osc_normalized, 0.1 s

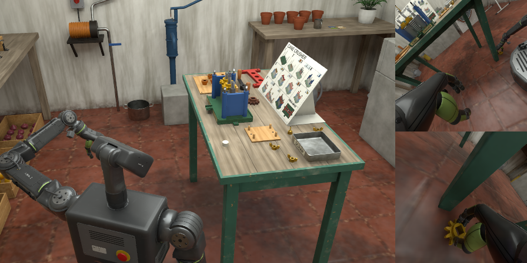R 287 -381 58, -1 1 -100, 99 16 -1, 30, tips 15 25 124, 24 69 125, 6 70 125, -10 42 56, -22 42 51. L 437 338 689, -1 0 -100, -47 88 0, 45, tips 15 -17 124, 24 -77 125, 6 -77 125, -10 -40 66, -21 -39 60. Base. Camera -742 -496 1615, 83 25 -50, 29 -96 0

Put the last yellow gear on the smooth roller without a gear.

[-0.020, -0.011, 0.031, 0.000, 0.000, 0.000, 0.69, 0.000, 0.000, 0.000, 0.000, 0.000, 0.000, 0.000, 0.000, 0.000, 0.000, 0.000, 0.000, 0.000, 0.000, 0.000, 0.000, 0.000, 0.000, 0.000, 0.000, 0.000, 0.06, 0.000, 0.000, 0.000, 0.000, 0.000, 0.000, 0.000, 0.000, 0.000, 0.000, 0.000, 0.000, 0.000, 0.000, 0.000, 0.000, 0.000, 0.000]
